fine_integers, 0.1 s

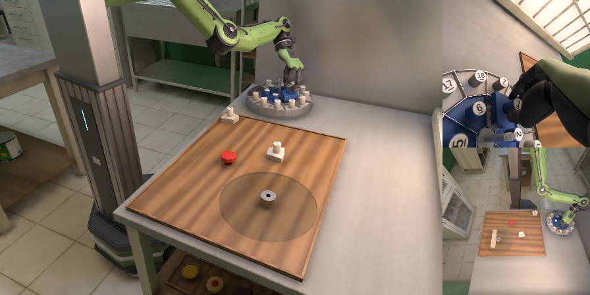R 376 -546 94, -20 4 -98, -37 -93 3, 15, tips 14 31 124, 24 62 125, 6 62 125, -10 43 55. Base. Camera -685 -1000 568, 67 49 -56, 59 -81 -1
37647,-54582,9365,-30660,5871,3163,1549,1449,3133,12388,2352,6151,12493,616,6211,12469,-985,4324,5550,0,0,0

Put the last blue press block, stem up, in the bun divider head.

37640,-54555,9337,-30641,5936,3165,63,1626,4638,11893,2264,5363,12235,585,5476,12178,-982,4279,5589,3,0,-3
